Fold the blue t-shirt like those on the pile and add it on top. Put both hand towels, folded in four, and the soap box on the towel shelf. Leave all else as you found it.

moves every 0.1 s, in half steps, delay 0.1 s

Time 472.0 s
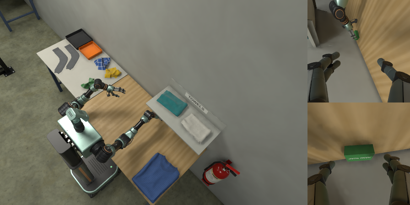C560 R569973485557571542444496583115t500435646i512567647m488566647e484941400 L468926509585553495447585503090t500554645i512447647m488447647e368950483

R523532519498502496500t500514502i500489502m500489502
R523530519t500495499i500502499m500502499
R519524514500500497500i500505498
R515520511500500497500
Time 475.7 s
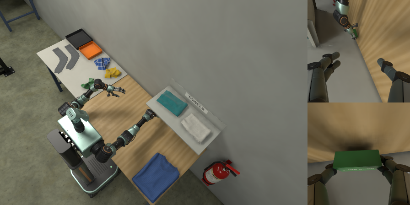C560 R574976490560570539445501584085t500446645i512548646m488548647e488934404 L468926509585553495447585503090t500554645i512447647m488447647e368949483

R476480468500494500500
R472482460500494500500
R466482451500494500500
R461484442500494500500
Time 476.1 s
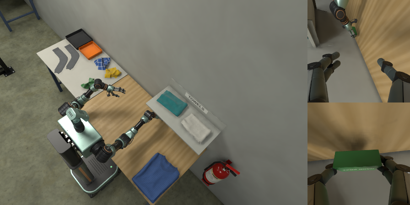C560 R569972484559570541442500582085t500446645i512548646m488548647e483942399 L468926509585553495447585503090t500554645i512447647m488447647e368950483

R457484437500494500500
R453484432500494500500
R455482433500494500500
R455480433500492500500
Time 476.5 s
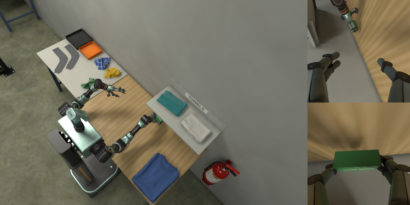C560 R560969471557570544439500579085t500446645i512548646m488548647e474952390 L468926509585553495447585503090t500554645i512447647m488447647e368950483

R458474435500492500500
R461470438500492500500
R465468443500494500500
R467466444500494500500
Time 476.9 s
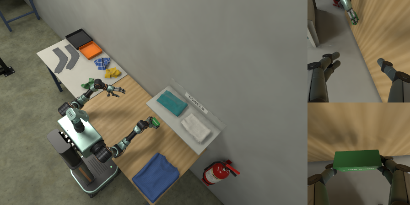C560 R552964457554569547434500575085t500446645i512548646m488548647e468958380 L468926509585553495447585503090t500554645i512447647m488447647e368950483

R470464446500494500500
R472464450500494500500
R475464452500494500500
R477466456500494500500
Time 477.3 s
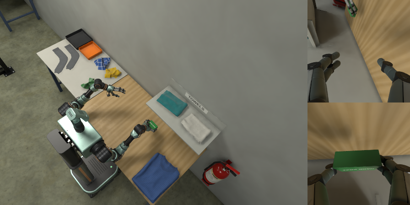C560 R545957446552569550431500572085t500446645i512548646m488548647e466961372 L468926509585553495447585503090t500554645i512447647m488447647e368950483

R480466459500494500500
R483466463500496500500
R483470466499496502500
R483472468499496502500
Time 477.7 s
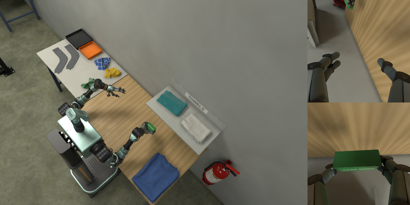C560 R541950437550569552428501569085t500446645i512548646m488548646e470962363 L468926509585553495447585503090t500554645i512447647m488447647e368950483

R485472469500496500500
R487472471
R493482483500498500500
hold
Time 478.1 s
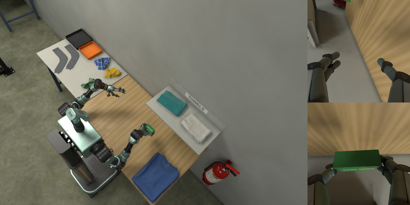C560 R538944431549570553426501567085t500446645i512548646m488548646e476961356 L468926509585553495447585503090t500554645i512447647m488447647e368950483

hold
hold
hold
R497498498
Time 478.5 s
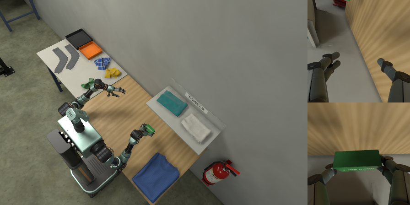C560 R538944431548570553426501567085t500446645i512548646m488548646e478961355 L468926509585553495447585503090t500554645i512447647m488447647e368950483

R497496498 L498496499
R498490499e500492503 L498490499e503492500
R498480499e502482501 L498482499e503484500
R500470497e502472501 L498472496e501474498
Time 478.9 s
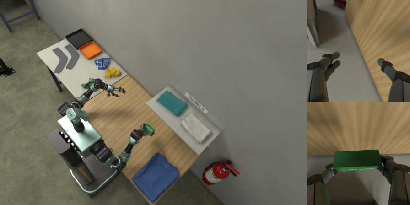C560 R537942431548570553426501567085t500446645i512548646m488548646e478960355 L468925509585553495447585503090t500554645i512447647m488447647e368949483

R498462496e500464500 L498464496e501466498
R500454497e500456503 L498454499e503458500
R498450499e504456505 L498448499e505454504
R498444499e509454509 L498444499e508454506
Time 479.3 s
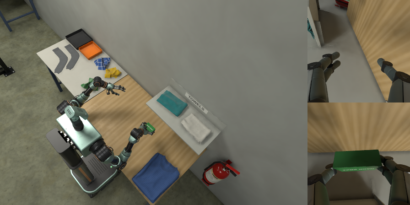C560 R538934431549570553426501567085t500446645i512548646m488548646e478953355 L468917509585553495447585503090t500554645i512447647m488447647e368942483

R498448499e505456506 L498450499e505456504
R500454497e502458501 L498454499e503458500
R500458497e500458500 L498458496e501460498
R497454498e500456503 L498454496e503458500
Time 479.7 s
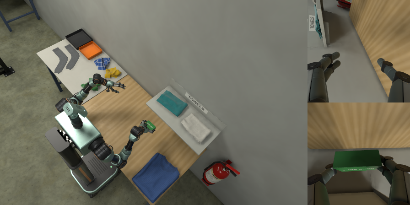C560 R538924431548570553426501567085t500446645i512548646m488548646e479944356 L468907509585553495447585503090t500554645i512447647m488447647e368932484

R497458498e499458502 L498458499e501460498
R498454499e500458503 L498454499e503458500
R500456497e500458500 L498458499e501458498
R500454497e502456501 L498454499e503456500
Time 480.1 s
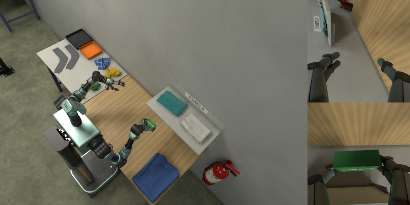C560 R537915431548570553426501567085t500446645i512548646m488548646e479935356 L468898509585553495447585503090t500554645i512447647m488447647e368923484

R498456499e499458502 L498456499e501458498
R498454499e500458503 L498454496e503458500
R498456499e499458502 L497456498e501458498
R498454496e502456501 L498454499e503458500
